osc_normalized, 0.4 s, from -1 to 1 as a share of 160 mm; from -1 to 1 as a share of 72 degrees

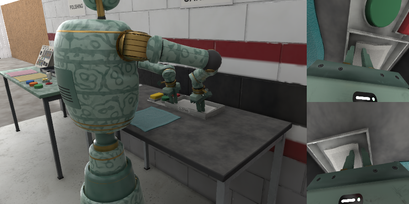R 528 -188 31, 20 0 -98, -98 1 -20, 22. L 528 24 32, 21 0 -98, 98 -1 21, 22. Base. Camera -536 -982 546, 62 71 -33, 74 -67 -4

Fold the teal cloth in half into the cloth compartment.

[-0.197, 0.066, 0.233, 0.002, 0.014, 0.000, 0.32, -0.189, 0.064, 0.238, 0.003, 0.015, 0.000, 0.32, 0.000, 0.000, 0.000]
